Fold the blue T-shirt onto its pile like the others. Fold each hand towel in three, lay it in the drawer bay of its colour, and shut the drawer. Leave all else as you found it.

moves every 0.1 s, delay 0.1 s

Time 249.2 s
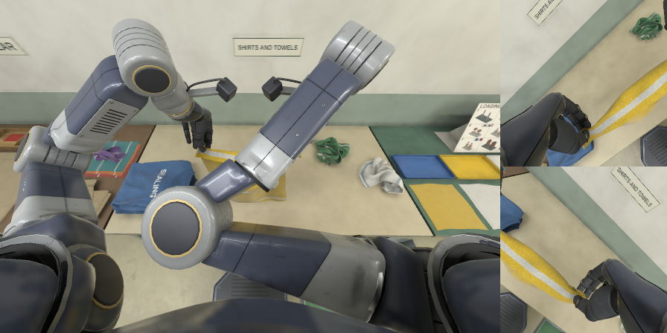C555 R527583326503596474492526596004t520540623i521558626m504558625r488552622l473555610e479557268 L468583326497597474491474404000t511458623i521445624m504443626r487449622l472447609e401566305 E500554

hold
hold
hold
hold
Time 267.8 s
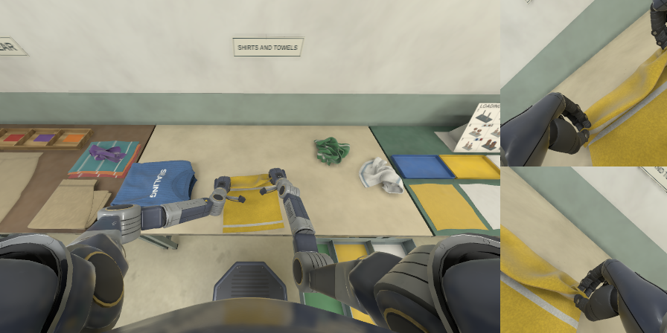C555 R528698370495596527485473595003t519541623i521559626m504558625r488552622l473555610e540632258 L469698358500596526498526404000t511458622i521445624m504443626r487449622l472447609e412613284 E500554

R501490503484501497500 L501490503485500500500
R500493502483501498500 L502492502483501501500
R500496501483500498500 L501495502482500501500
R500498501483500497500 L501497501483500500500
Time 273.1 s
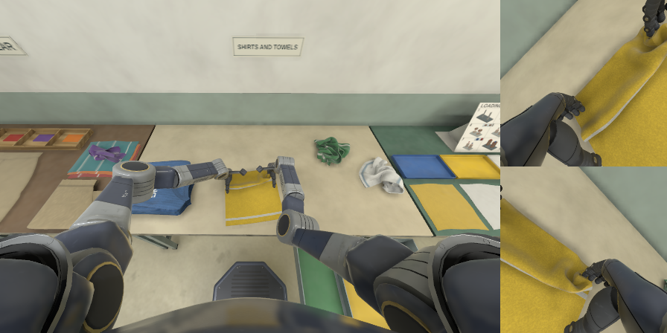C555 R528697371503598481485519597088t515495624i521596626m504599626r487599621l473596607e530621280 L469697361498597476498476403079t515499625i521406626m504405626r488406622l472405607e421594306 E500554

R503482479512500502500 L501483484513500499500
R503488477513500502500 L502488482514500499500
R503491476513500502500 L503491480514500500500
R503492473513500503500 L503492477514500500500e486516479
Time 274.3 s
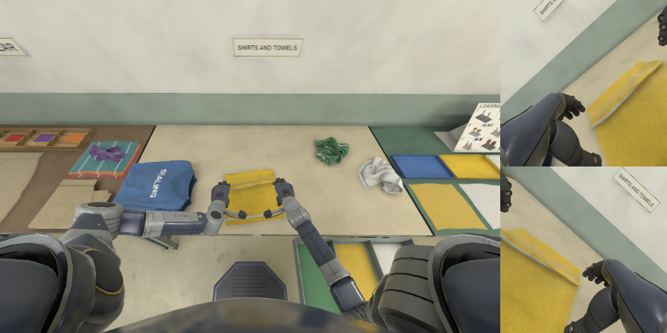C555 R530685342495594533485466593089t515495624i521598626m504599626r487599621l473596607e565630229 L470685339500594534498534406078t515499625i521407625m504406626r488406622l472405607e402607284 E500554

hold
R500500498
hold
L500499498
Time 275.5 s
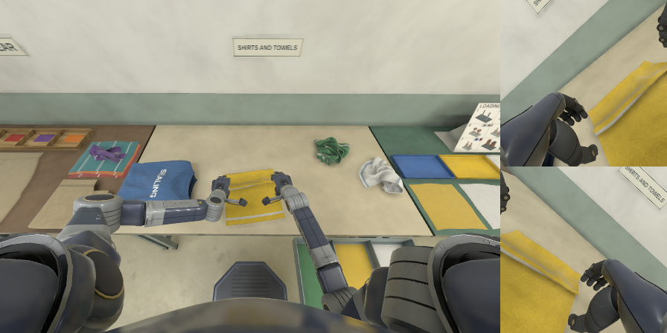C555 R529681352496597524485475596056t515512624i521583626m504583626r487580621l473579609e552633239 L470681348499597525500524403046t515484624i521423625m504423625r488423622l473422610e403603289 E500554

R495484537492500498500t500503500m500495500r500497500l500497500 L502484535492498499500t500502500i500501500m500501500r500502500l500503500e510479525
R497485536492500498500t500499500i500498500m500499500 L502484533492498499500t500496500i500502500m500503500l500503500e512478524
R496485536492499498500t500504499i500496499m500496499 L501484533491498500500t500498500i500501500m500501500l500502500e514478524
R495486536492499498500t500502500i500499500m500499500 L501484535491498500500t500495500i500503500m500501500e517479523
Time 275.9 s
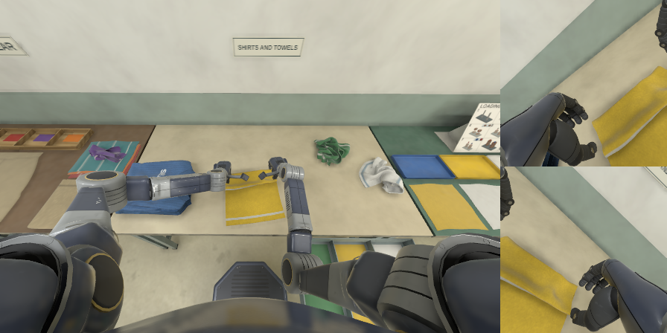C555 R526675368498599511483489598041t515519624i521574626m504575626r487574621l473576609e530629260 L471675364499599511503511401040t515481624i521426625m504426625r488427622l473424610e408593300 E500554

R495485536492500498500t500504499i500497499m500498499 L501484535492498499500t500501500i500500501e519480521
R495485535492500498500t500499500i500501500m500501500 L500484532492497499500t500501500i500499500
R497487529494500499500m500501500 L500487526493498500500
R498491520496500499500m500500501 L501491518496499500500
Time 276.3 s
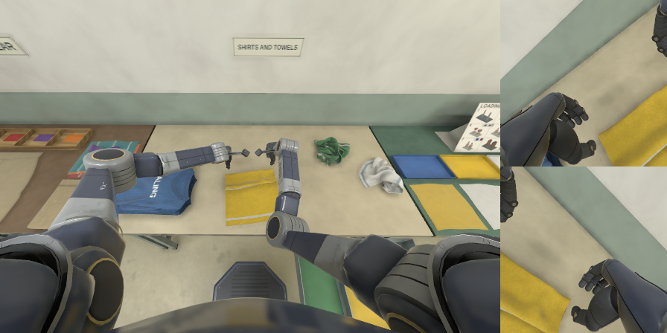C555 R524669384501600497482503598035t515522624i521571625m504573625r487573621l473576609e523617283 L471668379500600497506497400037t515479624i521427626m504427625r488427622l473424609e415584308 E500554

R499495509 L501494508498499500500
R500497501500500500500
L500499498
Rm500500499
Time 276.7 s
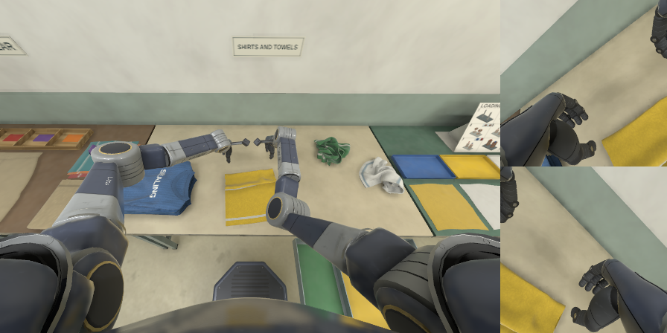C555 R523666390501600493482507598037t515521624i521573625m504573626r487573621l473576609e523611290 L471666384500600492508492401037t515479624i521427625m504427625r488427622l473424609e419583310 E500554

hold
R500504499e501502502 L501504499e502503501
R501510499e501508502 L501510499e502510501
R501516498e501515502 L500516499e502517500
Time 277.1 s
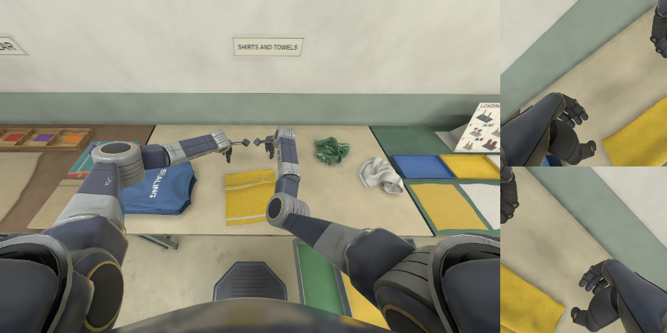C555 R523666390501600493482507598037t515521624i521573625m504573625r487573621l473576609e523611291 L471666384500600493508493401037t515479624i521427625m504427625r488427622l473424609e419583311 E500554

R500522498e501518502 L500522498e502522500
R500525498e502519502 L500525498e503524500
R500522499e502518503 L500522499e503522500
R501517499e501518503 L500517499e501519501
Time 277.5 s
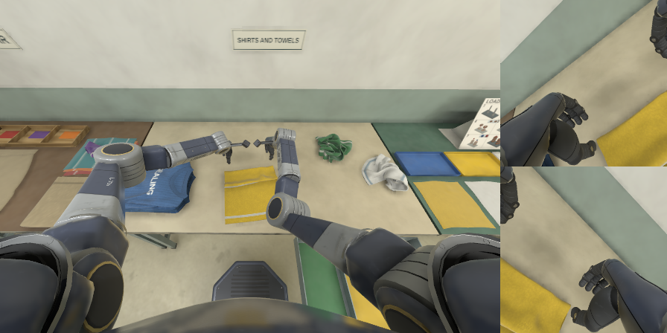C555 R523668390501600493482507598037t515521624i521573625m504573625r487573621l473576609e523611290 L471668384500600493508493401037t515479624i521427625m504427625r488427622l473424609e420584311 E500554

R501517499e501518503 L501517499e501520501
R500518499e501518502 L500519499e502521500
R500518499e501518503 L500518499e502520501
R501518499e501518502 L501518499e501520501
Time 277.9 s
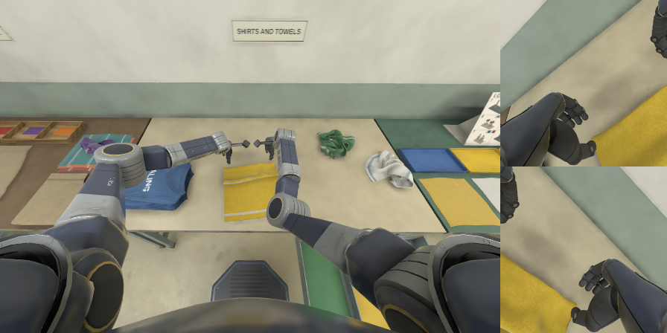C555 R523668390501600493482507598037t515521624i521573625m504573625r487573621l473576609e524611291 L471668384500600493508493401037t515479624i521427625m504427625r488427622l473424609e420584311 E500554

R501519498e501518502 L501519499e501520500
R500518498e501518502 L500518498e501519500
R500516499e500517503 L500516498e501518501
R501512499e499517503 L500512499e499516501
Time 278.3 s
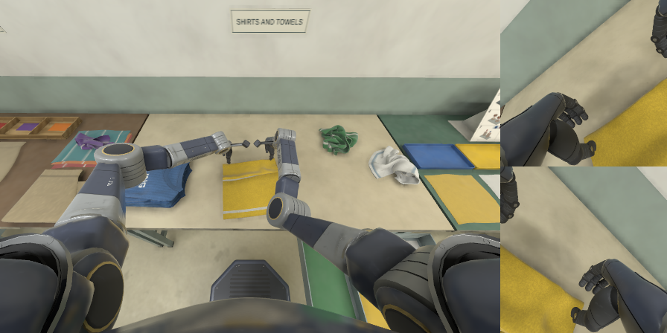C555 R523668390501600493482507598037t515521624i521573625m504573625r487573621l473576609e524612290 L471668384500600493508493401037t515479624i521427625m504427625r488427622l473424609e420584311 E500554

R500505499e500510502
Re501501502 L500500499
hold
R501501498
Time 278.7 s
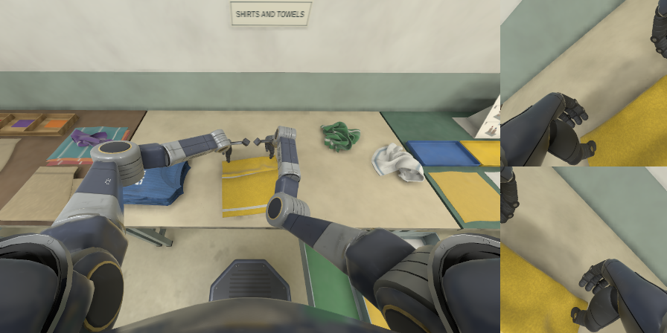C555 R523666390501600493482507598037t515521624i521573625m504573625r487573621l473576609e523611290 L471666384500600493508493401037t515479624i521427625m504427625r488427622l473424609e419582311 E500554

hold
L501501499
R501505499 L500506498
R501512498 L500513496
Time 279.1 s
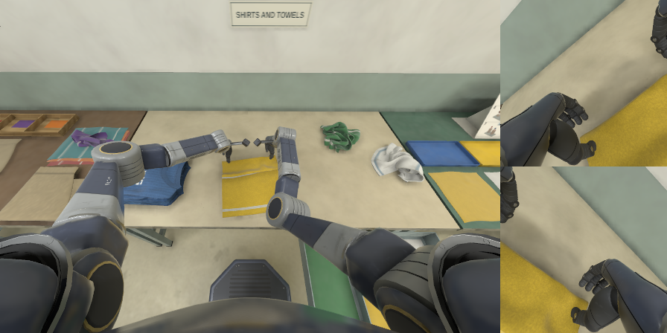C555 R523666390501600493482507598037t515521624i521573625m504573625r487573621l473576609e523611291 L471666384500600493508493401037t515479624i521427625m504427625r488427622l473424609e419583311 E500554

R501516498500499500500 L500517496501500500500
R501516499 L500516497
R500511499 L500511498
hold
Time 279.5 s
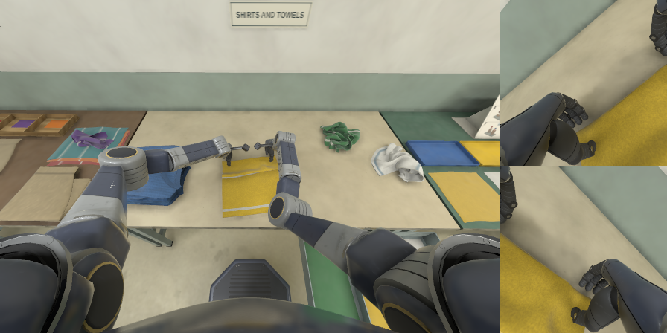C555 R523673390501600493481507598037t515521624i521573625m504573625r487573621l473576609e525612291 L471673383500600493508493401037t515479624i521427625m504427625r488427622l473424609e421587310 E500554

hold
hold
hold
R501500499 L501500499
R501501499 L501501499
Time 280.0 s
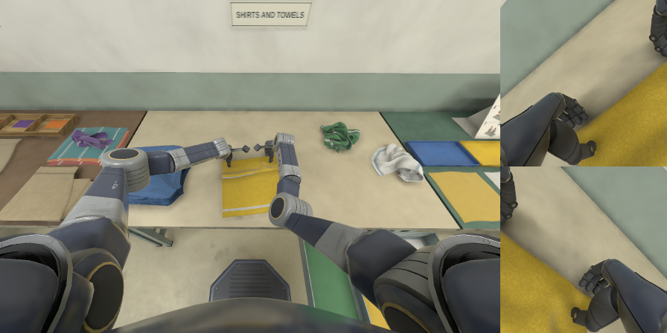C555 R523674390501600493481507598038t515520624i521573625m504573625r487573621l473576609e525612291 L471674383500600493508493401037t515479624i521427625m504427625r488427622l473424609e421587310 E500554

R500502498 L500502498
R500502498 L500502498
R500503498 L500502499
R501503499t500500501 L500502499
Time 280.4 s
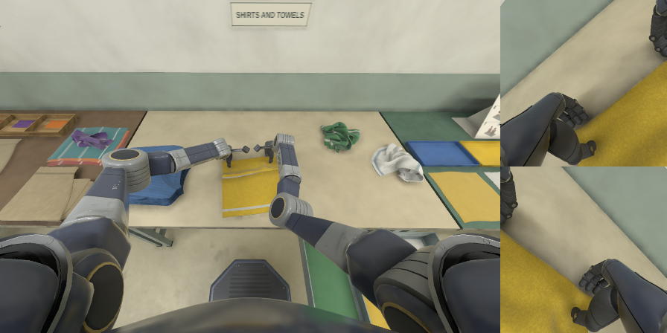C555 R523675390501600493481507598037t515521624i521573625m504573625r487573621l473576609e525612291 L471675383500600493508493401037t515479624i521427625m504427625r488427622l473424609e421588310 E500554

R501502499
Lt500501501
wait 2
Rt500504500i500497500m500498500r500498500l500497500 Lt500498500i500502500m500502500r500503500l500502500
R501502497t500506500i500495500m500496501r500495500l500495500 L500502497t500494500i500505500m500505500r500505500l500509500
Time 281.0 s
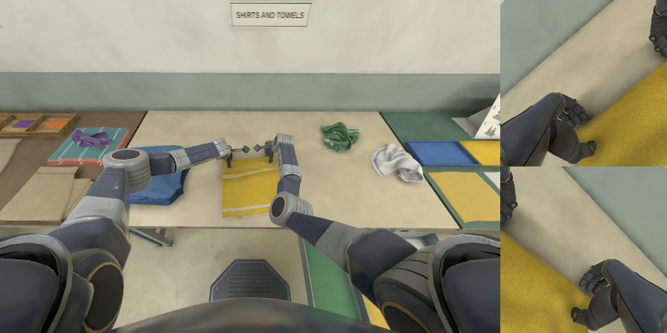C555 R523675390501600493481507598037t515521625i521573625m504573625r487573621l473576609e526612292 L471675383500600493508493401037t515479625i521427625m504427625r488427622l473424609e422588310 E500554

R501502496t500506500i500495500l500495500 L501502496r500505500l500504500
R501502495t500507499i500495500m500495500r500495500l500495500 L500501496t500494500i500505500m500505500r500505500l500505500
R501503495t500504499i500498500r500495500l500494500 L500502496t501495500i500505500m500505500r500505500l500503500
Rt501508498i500497499r500494500l500494500 L500502497t501497499i500501500m500501500r500505500l500505500
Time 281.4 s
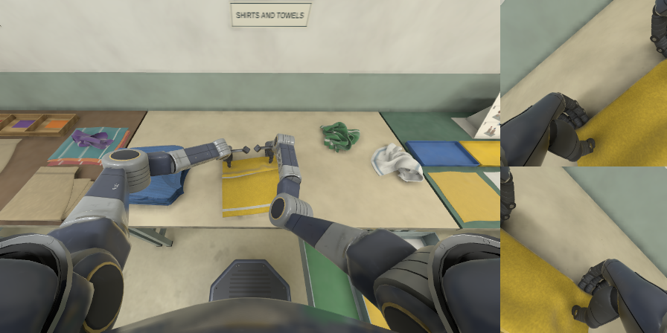C555 R523675389501600493481507598028t515525625i521567625m504568626r487568621l472570609e525613291 L471675382500600493508493401027t514474625i521432625m504432625r488433622l472431610e421588310 E500554

R501502498t501513497i500494498m500497499r500495500 Lt501490497i500504499m500502499r500505500l500505500
Rt502517495i500492497m500496498 Lt502484496i500507498m500503499
Ri500493498l500499500 Lt502483495i500508498m500505499
Rr500499500l500499500 Lm500503499
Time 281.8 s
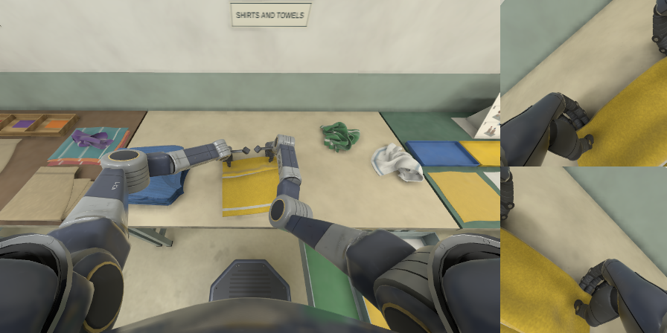C555 R524675389501600493481507598013t516536622i521562624m504564624r487562621l472564609e525613290 L471675382500600493508493401014t515466623i521437624m504436625r488439622l472437610e421588310 E500554

Rm500498500 Lt501493498i500504499m500503499r500502500l500501500
Rt500506499r500499500l500499500 Lt500497500i500503500m500502500
Ri499495499m500497500r500499500l500499500 Lt500498500i500502500l500502500
R501501498l500499500 L500501498t500493498i499505499m500503499r500502500
R501502496t500507498i500494499m500496499r500498500l500498500 L500502496t501492497i499506498m500504499l500502500
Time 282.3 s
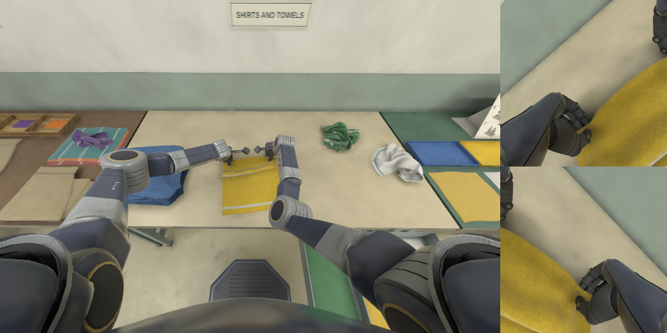C555 R524675388501600493481507598008t516540621i521561624m504563625r487561621l472563609e525613290 L471675382500600493507493401006t516459622i521440625m504438625r488441622l472438610e420588310 E500554

R501502495i500493499 L500501495t501492497i500507498r500502500
R501502495t500507498r500498500l500498500 L500501495t501492497m500504499
Rt500508498m500496499r500498500 L500502496l500501500
R501503497i500493498l500499500
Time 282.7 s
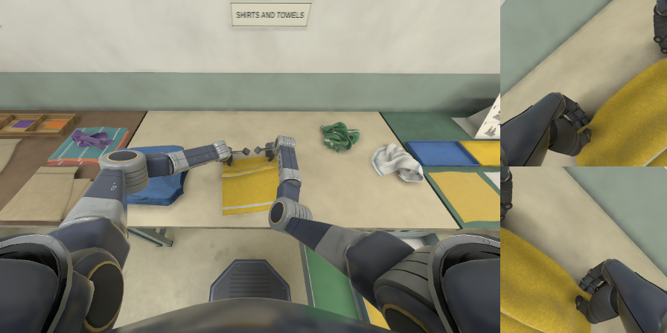C555 R524675387501600494481506598007t517540622i521561625m504562625r487559621l472560609e525614289 L471675380500600494508494400004t516459622i521440625m504439625r488442622l472440610e420588309 E500554

R501503497i500492497m500495498l500499500 Li499507498m500504499r500501500
Rt500509497r500498500l500498500 Lt501491497
Rm501495499 Ll500501500
hold
Lm500504498
Lr500501500
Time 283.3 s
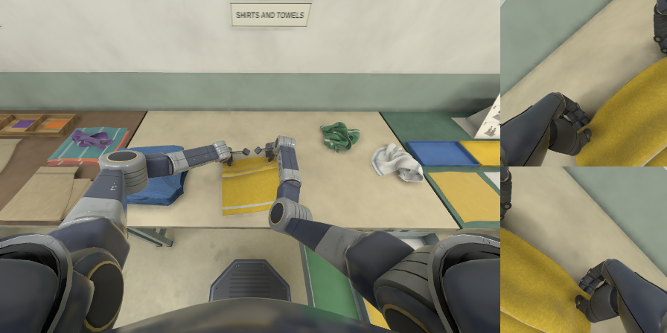C555 R524675387501600494481506598006t517541622i521561625m504562625r487556622l472558609e525614289 L471675380500600494508494400004t516458622i521440625m504439625r488443622l472442610e420588309 E500554

Ri499491498m500495498 Li500508498
R501499496 L501498497
R501494495 L501493496
R501487494t500510496r500499500 L501486495500500499500t501490497m500505499l500501500
R501479492i499491497m500494498l500499500 L502479493
R501476491r500499500 L502477491r500501499
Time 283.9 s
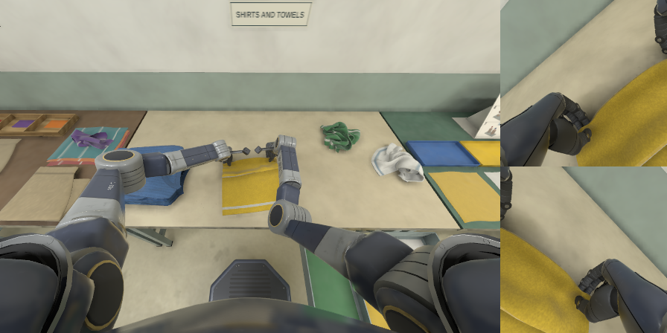C555 R524672385501600493481507598006t517540622i521560625m504561625r487556622l472558609e524615286 L472672379500600493507493401002t516458622i521441625m504440625r488444622l472442610e417587308 E500554

R501476491 L502478490t501490496i499508497m501505498r500502500l501501500e492488501
R502477490500501501500t500511496i500491497 L501478490i499509497r500502500e492487501
R502479489 L501478489501500500500t501490496l500501500e491489500
R503480488501500500500 L501478488
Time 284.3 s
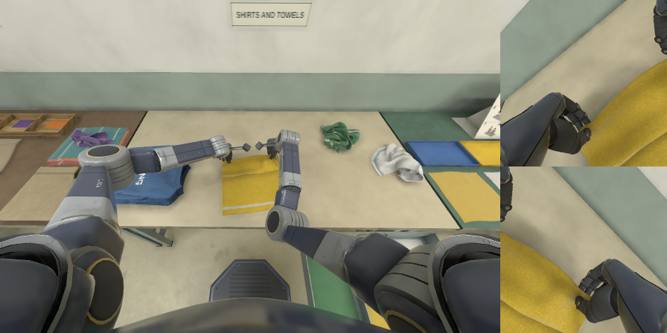C555 R524662382501600494482506598006t517540622i521560625m503561625r487555622l472557609e522617283 L472663375501600494507494400001t516457622i521441625m504441625r488446622l473443610e413582308 E500554

R504480486r500499500 L502478486501500501500
R504480484501500500500 L502479485
R502481483 L502481484501500500500
R502483483501500501500 L502482483
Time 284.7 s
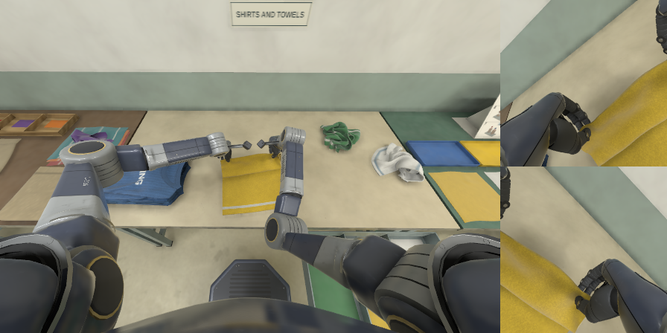C555 R526653376501600496482504598006t517540622i521560625m503561625r487555622l472557609e522619279 L473653370500600496508496400001t515457622i521441625m504441625r488446622l472444610e408578307 E500554

R502483483 L503483482501500500500e493491498
R503485481501500500500 L502484482
R503486480 L502486481501500500500
R504487479501500500500e499505489 L502487480502500500500
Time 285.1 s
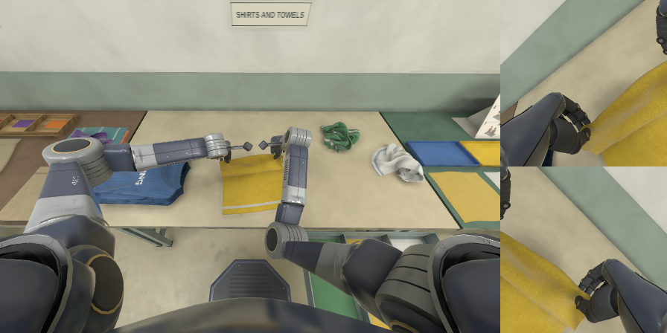C555 R526646369500600498482502598006t517540622i521560625m503561625r487555622l472557609e522622274 L474645362500600497508497400001t515457622i521441625m504442625r488446622l472444610e404574306 E500554

R504487480 L503488479
R503490483501500500500 L503491481501500501500
R502493487 L503494486e499496500
R501497492500500501500 L502497492
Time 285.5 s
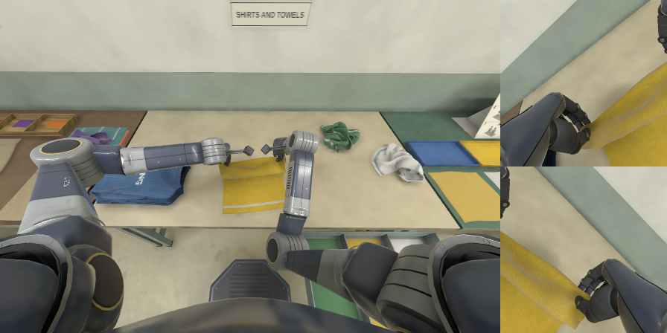C555 R528640361500600500482501598006t517540622i521560625m503561625r487555622l472557609e523624269 L475640354500600500508500400001t515457622i521441625m504442625r488446622l472444610e402573305 E500554

R501499497
L501500498
hold
L501499499
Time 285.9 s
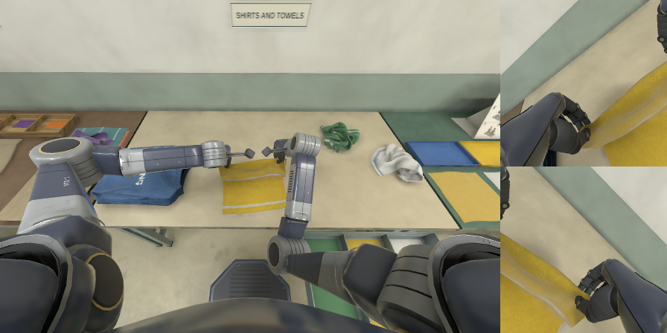C555 R528640359500600500482500598006t517540622i521560625m503561625r487555622l472557609e523625267 L475640352500600500508500400001t515457622i521441625m504442625r488446622l472444610e402573305 E500554

hold
hold
L501499500
hold
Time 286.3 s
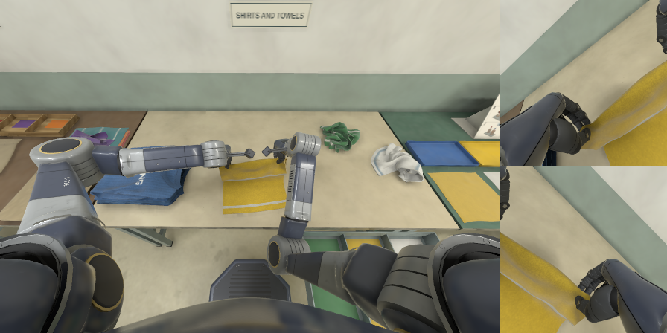C555 R528640359500600499482501598006t517540622i521560625m503561625r487555622l472557609e523625267 L475640352500600500508500400001t515457622i521441625m504442625r488446622l472444610e402573305 E500554

L501499499
hold
hold
hold
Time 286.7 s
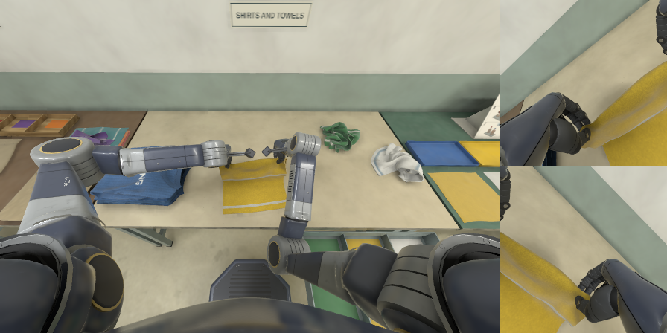C555 R528640359500600499482501598006t517540622i521560625m503561625r487555622l472557609e523625267 L475640352500600500508500400001t515457622i521441625m504442625r488446622l472444610e402573305 E500554

hold
R501503495502500500500 L501503495502500500500
R501506490503500500500 L502507491503500500500
R502510486505500501500 L502511486505500500500
R502512483507500501500 L502514483506500501500
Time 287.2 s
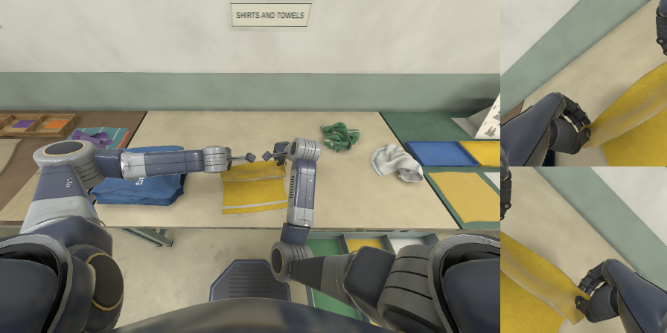C555 R528642357500600503482497598005t517540622i521560625m503561625r487555622l472557609e525627264 L476642350500600503508503400000t515457622i521441625m504442625r488446622l472444610e402575304 E500554

R503513481507500501500 L503514480507500501500e502513498
R503513481507500502500 L503513479508500501500e503513498
R503513480508500502500 L503513480508500501500e504515497
R504513479508500501500 L503513480508500500500e505516497
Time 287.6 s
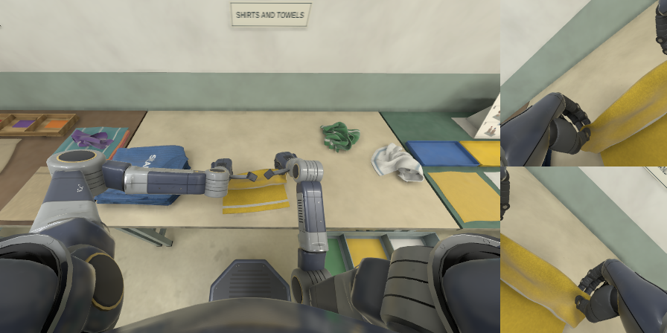C555 R529648349498599514482486597005t517540622i521560626m503561625r487555622l472557609e538633249 L476648342499599514507514401000t515457622i521441625m504441625r488446622l472444610e402580303 E500554

R504512480508500501500 L503512479508500500500e506516498
R503512481508500502500 L503512480508500501500e508517498
R503513481509500502500 L503514482509500501500e510518497
R503515481510500502500 L502516482509500501500e511519497
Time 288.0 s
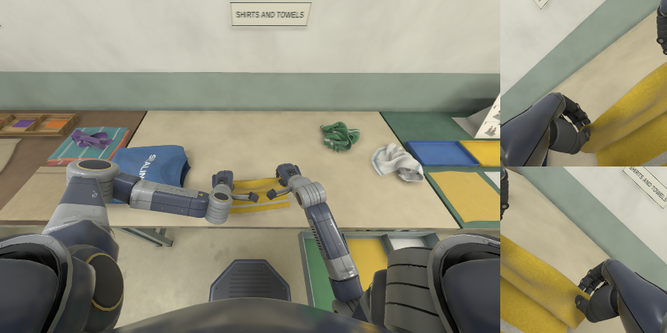C555 R530653341496596526482474595005t517541622i521560626m503561625r487555622l472557609e562632235 L477653335498596527507527404000t515456622i521441625m504441625r488446622l472444610e405587302 E500554

R503517482510500502500 L501517483509499501500e512519497
R503518483509500502500 L501518484510499501500
R502518483510500502500 L502518484510500501500
R502518483510500502500 L503518484509500501500
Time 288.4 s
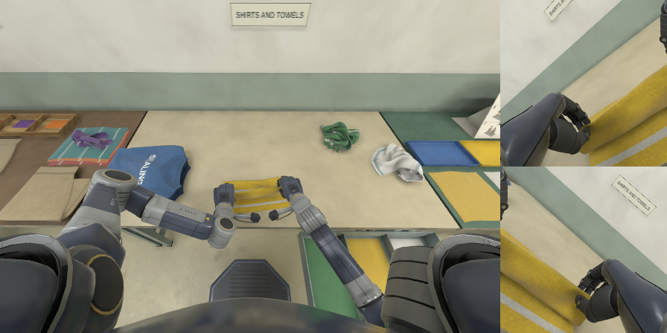C555 R531661334494591540483459590005t517541622i521560626m503561626r487555622l472557609e577625223 L478661328497591541508541409000t515456622i521441625m504441625r488446622l472444610e410596300 E500554

R502516483509500502500 L502516484509500501500
R502513484508500502500 L501514483508500501500
R502511486506500502500 L501511485507500501500
R501510488505499501500 L502509488506500500500
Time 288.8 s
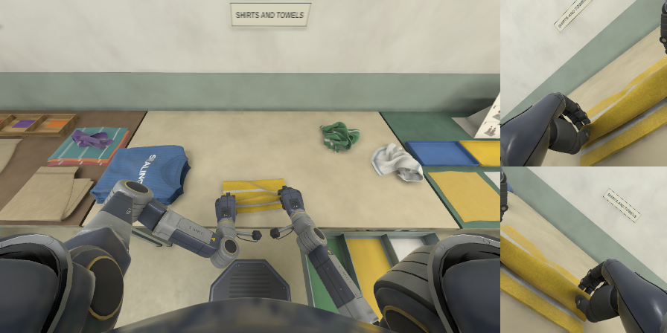C555 R532667328491585552484447584005t517541622i521561626m503561626r487555622l472557609e568622209 L479668322496585552507552415000t515456622i521441626m504441625r488446622l472444610e416605297 E500554

R500506493504499500500 L502506492
L500502496501500500500
R500500499 L500500499
hold
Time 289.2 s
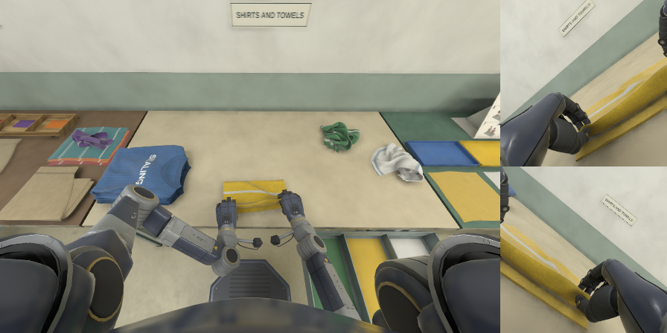C555 R532670326490583555484444581005t517541622i521561626m503561626r487555622l472557609e555621204 L480670319496583556507556418000t515456622i521441626m504441625r488446622l472444610e419609295 E500554

hold
hold
hold
L499500499
hold
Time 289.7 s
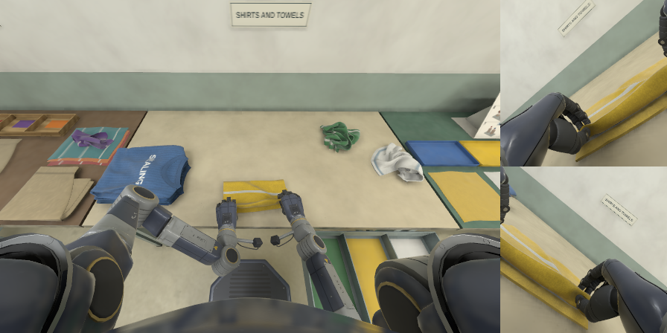C555 R532670326490583555484444581005t517541622i521561626m503561626r487555622l472557609e555621204 L480670319496583556507556417000t515456622i521441626m504441625r488446622l472444610e419609295 E500554

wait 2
Rt499507498i499492497m501496498r500502500l500502500 Lt502494498i499507497m500503498r500498500l500499500
Rt499496501i500500499m501502499r500508500l500508501 Lt501505501i499500499m500497500r500492500l500493500
Rt498486502i500507499m500507499r501508499l500510500 Lt500517503i500492500m500491500r500490500l500488500
Rt498484502i500509500m500508500r500511500l500512500 Lt500519502i500490500m500490500r500487500l500487500
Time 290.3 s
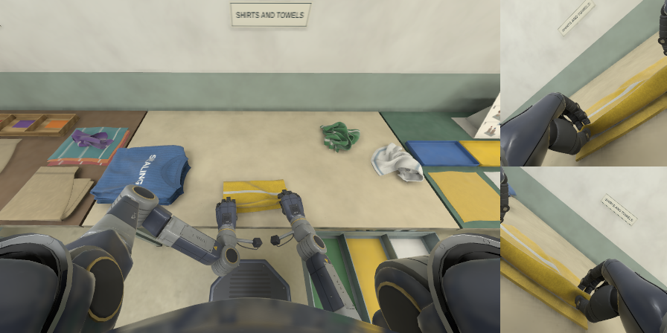C555 R532670326490583555484444581009t517538623i521562625m504563625r487560622l472562610e555621204 L479670319496583556507556417005t515459622i521440625m504439625r488441622l472440610e419609295 E500554

Rt499486501i500508500r500509500 Lt500515501r500490500l501492500
Rt500494500i500503500 Lt500507500l500495500
Rt500498500l501502500 Lt500502500
hold
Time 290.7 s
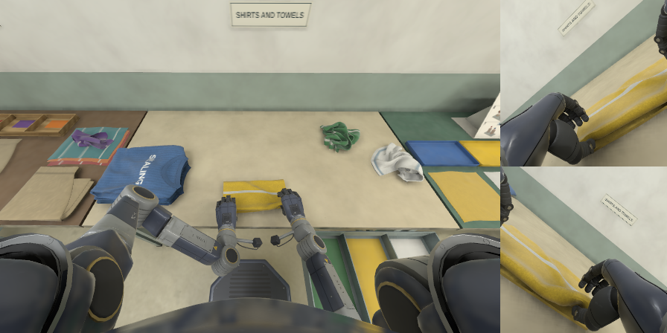C555 R532670326490583555484444581032t515523624i521570625m504570625r487570622l473572609e555621204 L479670319496583556507556417031t515477624i521430625m504430625r488429622l472428610e419609295 E500554

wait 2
R501493495t500495500i500505500m500506500r500506500l500506500 L500493493t500505500i500494500m500494500r500495500l500494500
R502485491t500493500i500508500m500508500r500508500l500508500 L500485488t500508500i500492500m500492500r500492500l500492500
R503478489498501500500 L500477488499500500500e498493506
R503473491496501500500 L499472491496501500500e491491504
